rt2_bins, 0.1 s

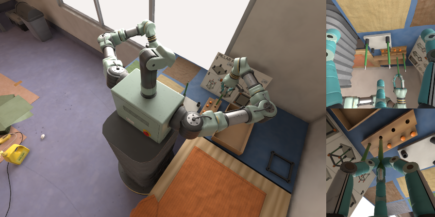R 514 -253 1024, 1 0 -100, -54 84 0, 5, tips 0 -11 146, 10 6 146, -8 5 146. L 453 231 1041, -10 -54 -84, 93 26 -27, 142, tips 0 82 147, 71 -41 147, -71 -41 147. Base. Camera -314 -267 1875, 47 26 -85, 58 -81 7

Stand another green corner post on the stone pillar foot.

0 125 133 128 128 128 128 212 128 128 128 128 128 128 128 128 128 128 128 128 128 128 128 0 128 128 128 128 128 128 128 128 128 128 128 128
